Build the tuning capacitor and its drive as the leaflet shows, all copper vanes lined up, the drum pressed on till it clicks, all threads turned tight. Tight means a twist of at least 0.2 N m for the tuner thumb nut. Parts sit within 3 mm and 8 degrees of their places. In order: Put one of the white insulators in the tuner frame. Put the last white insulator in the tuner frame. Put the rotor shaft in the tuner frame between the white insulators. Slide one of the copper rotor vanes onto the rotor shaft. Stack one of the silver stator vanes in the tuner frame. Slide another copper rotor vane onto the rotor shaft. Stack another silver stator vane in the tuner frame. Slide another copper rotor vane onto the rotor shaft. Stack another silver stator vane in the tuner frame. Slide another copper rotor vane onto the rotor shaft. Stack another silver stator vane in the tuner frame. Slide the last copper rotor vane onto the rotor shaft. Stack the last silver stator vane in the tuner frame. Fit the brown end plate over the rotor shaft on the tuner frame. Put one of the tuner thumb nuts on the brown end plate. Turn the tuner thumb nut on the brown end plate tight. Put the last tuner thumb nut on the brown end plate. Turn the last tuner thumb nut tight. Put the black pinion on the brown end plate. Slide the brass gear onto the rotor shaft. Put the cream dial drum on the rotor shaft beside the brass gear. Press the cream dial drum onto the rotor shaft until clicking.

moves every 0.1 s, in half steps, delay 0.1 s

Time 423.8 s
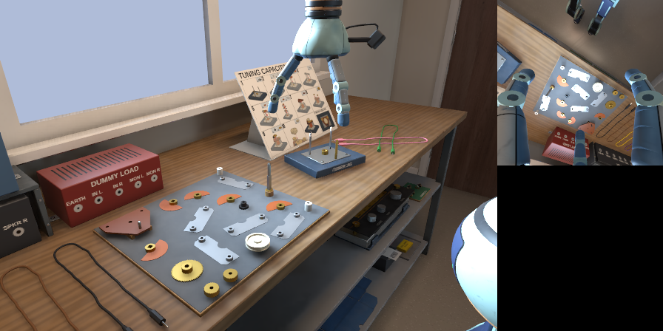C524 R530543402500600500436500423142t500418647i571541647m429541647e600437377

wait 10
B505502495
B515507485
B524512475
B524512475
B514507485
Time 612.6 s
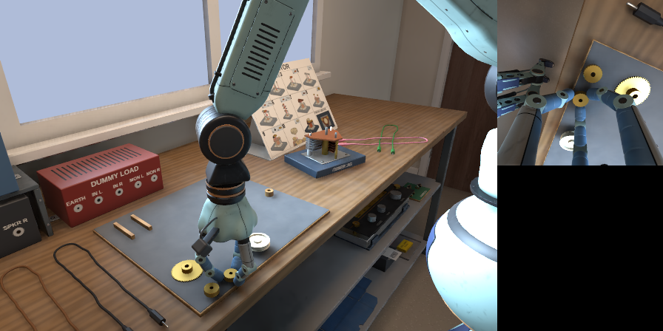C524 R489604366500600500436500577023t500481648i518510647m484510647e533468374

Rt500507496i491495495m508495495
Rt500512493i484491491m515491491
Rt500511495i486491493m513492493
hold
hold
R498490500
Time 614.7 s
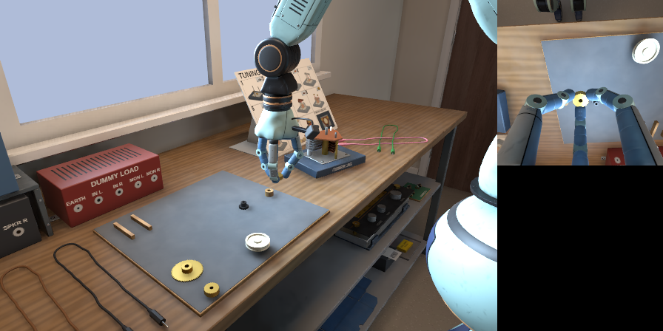C524 R514584425500600499406500466020t500482646i516509646m485509646e559453400

R546480609502414500500
R546480609502412498500
R548480613502412498500
R548480613502414500500
R546480611502422500500
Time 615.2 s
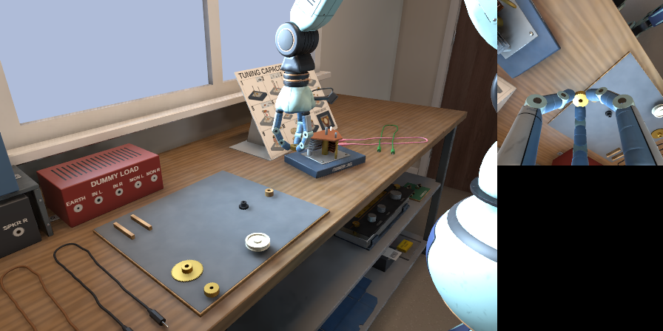C524 R527578456500600499462499408020t500482646i516509646m485509646e567454411

R546482611502430500500
R544486603502448498500
R542490597502464498500
R534504579500478500500
R525518555500490500500
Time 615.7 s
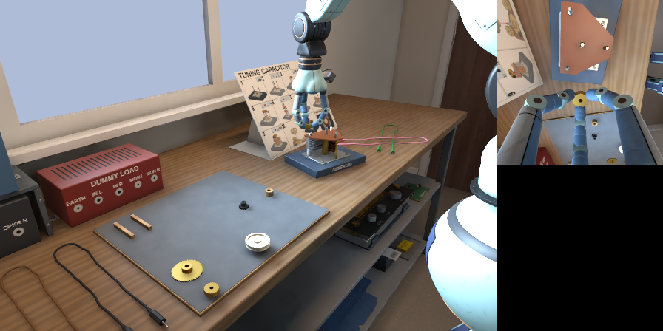C524 R540574485500600500517500402020t500482646i516509646m485509646e571460424

R513522532t500513494i485489491m514492492
R504520510t500511495i488491493m512494494
R500514502502500500500
hold
Ri487491493m511493494
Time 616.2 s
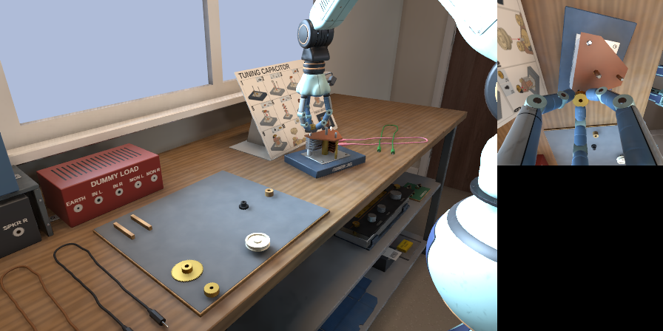C524 R543579493500600500522500402020t500482646i517509646m485509646e572465430

R500500498
hold
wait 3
R496502500
R496504500
R498504500
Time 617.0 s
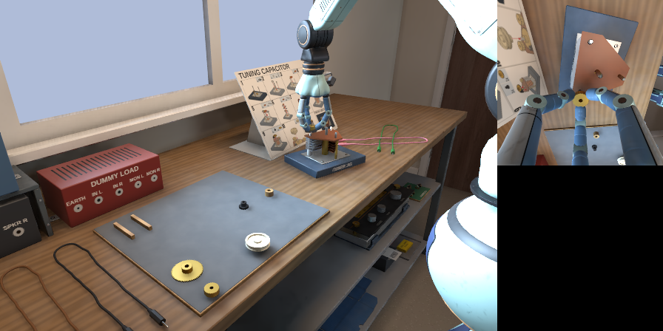C524 R543579493500600500522500402020t500482646i517509646m485509646e572465430

R498504500
R500506500
R500508500
R500510500
R500510500
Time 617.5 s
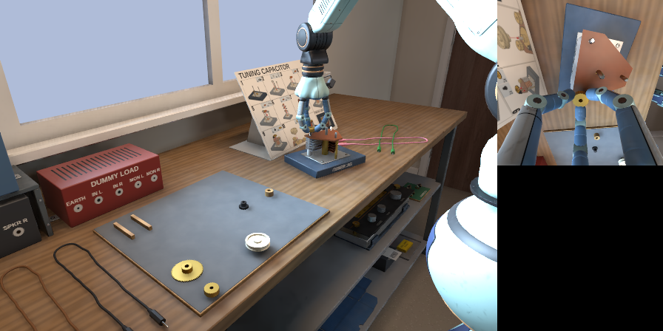C524 R542581493500600500522500402020t500482646i517509646m485509646e571466431

R500512500
R500510500
Ri485491493m511492494
Rt501513494i484490491m513490492
Rt501515493i482489490m515490491
Ri481489489m516489490
R500500500
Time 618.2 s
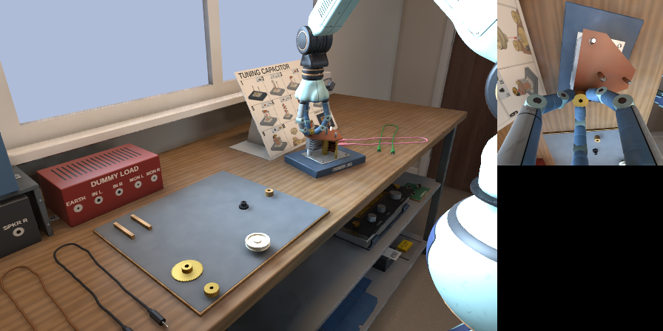C524 R543582493500600500522500402020t500482646i517509646m485509646e571467432

Rt501515493
hold
hold
R500500500
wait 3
R500502500500530500500
R500504500500566500500t501513494i484490492m513492493
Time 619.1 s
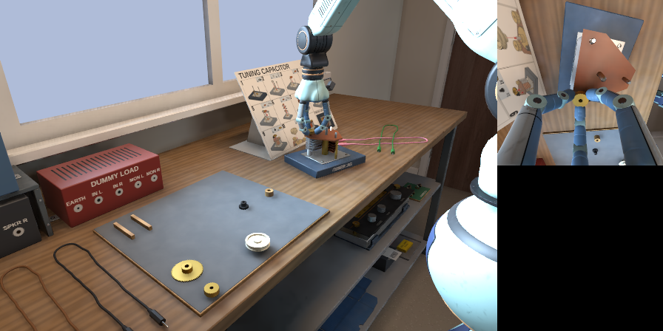C524 R543582493500600500522500402020t500482646i517509646m485508646e571467432

R500504500500592500500t501514493i484489491m514491492
R500504500500610500500t501516492i481488489m517490490
R500504498500616500500t501518491i479487487m519488489
R500504498500620500500t501519490i477486485m521487487
R500504498500620500500t501520490
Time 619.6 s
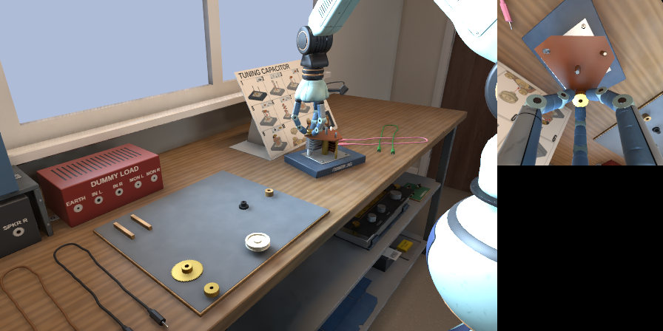C524 R543582493500600500440500420020t500482646i517509646m486509646e571467432

R500502498500618500500t501519490
R500502498500616500500t501519490
R500504498500618500500
R500502498500620500500
R500502498500618500500
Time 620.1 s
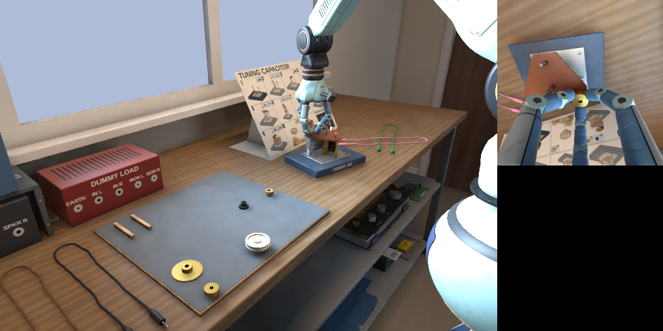C524 R543583493500600501402500520019t500482646i516508645m485509646e571467432

R500502496500618500500t501519489i478488486m521485486
R498502496500618500500
R498502498500620502500
R498502498500618502500t501519491
R498502498500618500500
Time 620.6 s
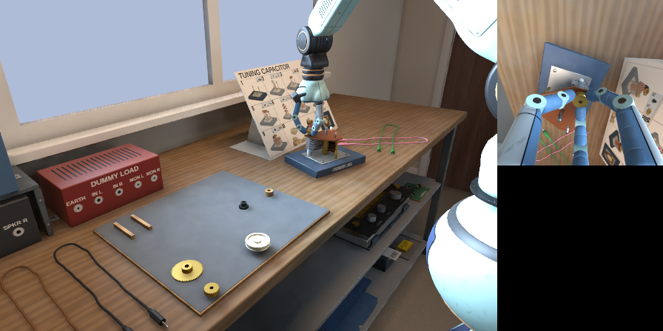C524 R543583493500600500475500597019t500483646i516509645m485509646e571467432

R498502498500620500500
R498502498500618500500
R498502498500620500500
R498502498500616500500
R498502498502618500500
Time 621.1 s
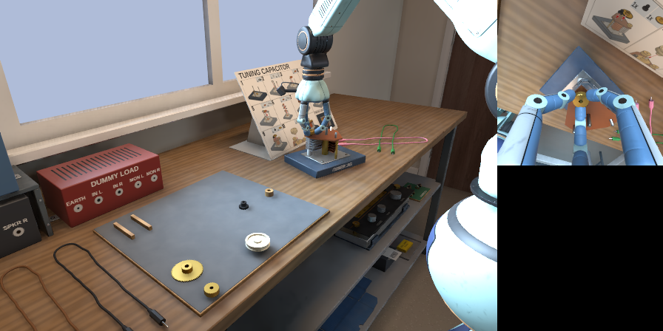C524 R543583493500600500577500564019t500483646i516510645m485509646e571467432

R498502500502620500500
R498502500500616500500
R498502500500598500500
R498502500500578500500t501514493i483488490m516489490
R498502500500544500500t500505498i494496497m506496497
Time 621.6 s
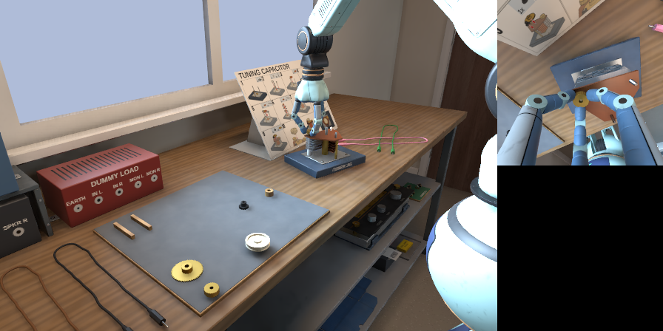C524 R543583493500600500593500464019t500483646i516510645m485509646e571467432

Rt500499500i501501500m499501500
Rt500497500i502502500m497501500
R500502498t500496500i503502500m496502500
hold
R500498500500500500500t500498500m498501500
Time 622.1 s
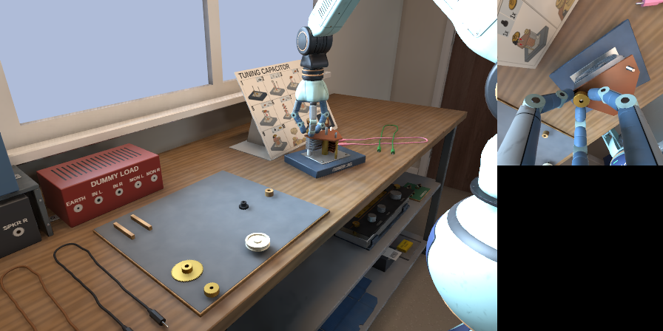C524 R542583493500600500585500447026t500480646i519512646m483511646e571467432

Rt500498500i500499500m498501500
Rt500498500i500499500
R500494500t500498500
R500490500500496500500i501500500m499500500
R500492500500470500500
